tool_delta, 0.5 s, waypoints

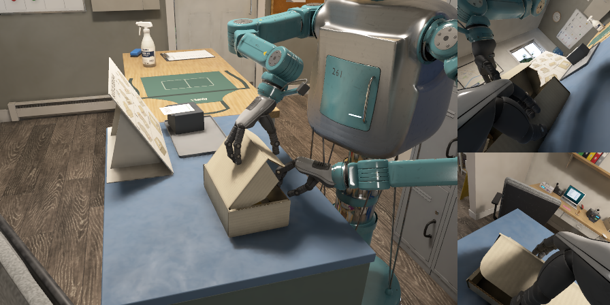R 66 424 833, 15 97 -18, -95 9 -31, 84, tips 15 -2 124, 21 95 125, 4 98 124. L 147 531 855, -56 79 24, 73 61 -31, 23, tips 15 -28 125, 21 -66 126, 4 -66 126. Base. Camera 1430, 0 45 89, 100 0 0

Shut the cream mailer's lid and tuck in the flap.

R500500505503500500475t501508501i500494501m500495501 L498500501500500500499t500500500i500500500m500500499 B500500500
